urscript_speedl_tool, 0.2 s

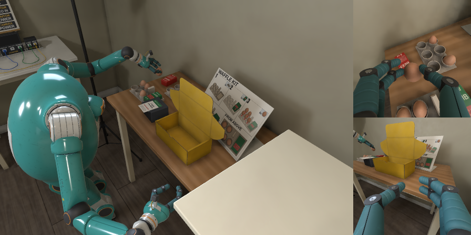R -20 805 576, 47 12 87, 88 -9 -46, 28, tips 0 -23 145, 12 22 147, -12 22 147. L -116 763 1446, 71 62 33, 25 22 -94, 33, tips 0 23 146, 12 -31 147, -12 -23 147. Base. Camera 916, 0 62 78, 100 0 0

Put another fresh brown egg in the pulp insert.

speedl(in_tool([0.000, 0.000, 0.000, 0.00, 0.00, 0.00]), a=5) # right
rq_move(198) # right
set_thumb([0.000, 0.000, 0.000]) # right
set_index([0.000, 0.000, 0.000]) # right
set_middle([0.000, 0.000, 0.000]) # right
speedl(in_tool([-0.159, -0.025, -0.159, 0.10, -0.07, -0.10]), a=5) # left
rq_move(219) # left
set_thumb([0.000, 0.000, 0.000]) # left
set_index([0.000, 0.000, 0.000]) # left
set_middle([0.000, 0.000, 0.000]) # left
set_base([0.000, 0.000, 0.00])
